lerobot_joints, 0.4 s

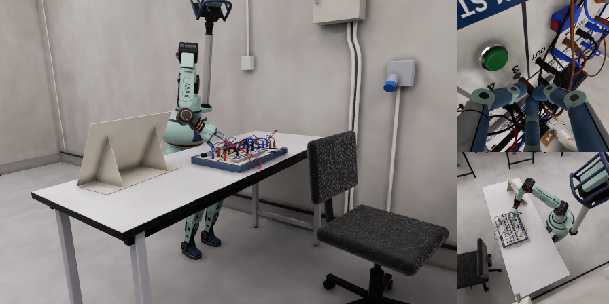R joints 47 53 99 76 61 -156, 453 -235 830, 56 56 -60, 41 44 80, 6, tips 0 -17 147, 7 4 143, -7 3 143. Torso joints 278. Base. Camera 1470 -1468 1174, -62 75 -23, 78 63 -3
{"j1.pos": 46.9, "j2.pos": 53.2, "j3.pos": 99.4, "j4.pos": 75.8, "j5.pos": 61.5, "j6.pos": -156.0, "grip.pos": 4, "thumb_x.pos": 0.0, "thumb_y.pos": -17.3, "thumb_z.pos": 146.6, "index_x.pos": 6.8, "index_y.pos": 3.7, "index_z.pos": 142.7, "middle_x.pos": -7.3, "middle_y.pos": 3.2, "middle_z.pos": 142.9, "t1.pos": 278.2, "forward.pos": 0.0, "left.pos": 0.0, "turn_left.pos": 0.0}

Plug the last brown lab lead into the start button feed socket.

{"j1.pos": 44.3, "j2.pos": 49.6, "j3.pos": 101.4, "j4.pos": 72.3, "j5.pos": 52.4, "j6.pos": -151.1, "grip.pos": 0, "thumb_x.pos": 0.0, "thumb_y.pos": -17.4, "thumb_z.pos": 146.7, "index_x.pos": -1.9, "index_y.pos": 0.7, "index_z.pos": 137.6, "middle_x.pos": 1.9, "middle_y.pos": 0.2, "middle_z.pos": 137.4, "t1.pos": 278.1, "forward.pos": 0.0, "left.pos": 0.0, "turn_left.pos": 0.0}
